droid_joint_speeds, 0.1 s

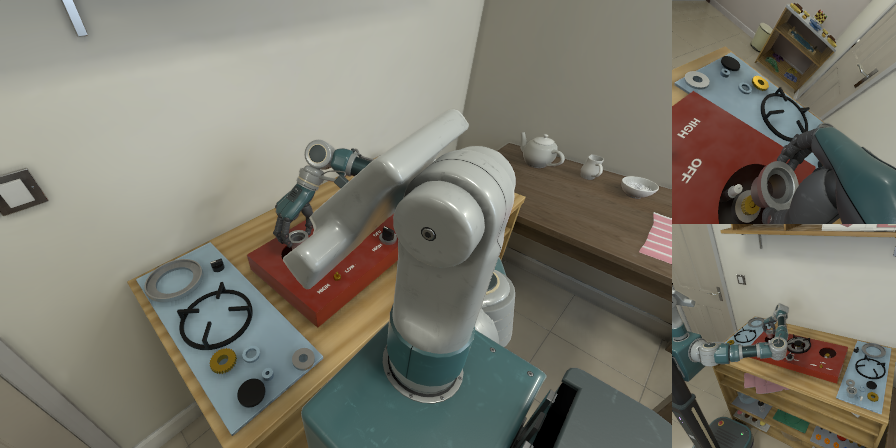R joints 78 57 -67 84 114 -82 -59, 550 -221 989, 0 2 -100, 9 100 2, 49, tips 15 14 124, 23 78 125, 6 78 125, -10 42 56, -22 42 51. Torso joints 657. Base. Camera -24 183 1558, 57 -55 -61, -71 -70 -4

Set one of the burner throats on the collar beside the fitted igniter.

[-0.16, -0.01, -0.01, -0.07, -0.04, 0.10, -0.16, 0.64, 0.000, 0.000, 0.000, 0.000, 0.000, 0.000, 0.000, 0.000, 0.000, 0.000, 0.000, 0.000, 0.000, 0.000, 0.000, 0.000, 0.000, 0.000, 0.00]
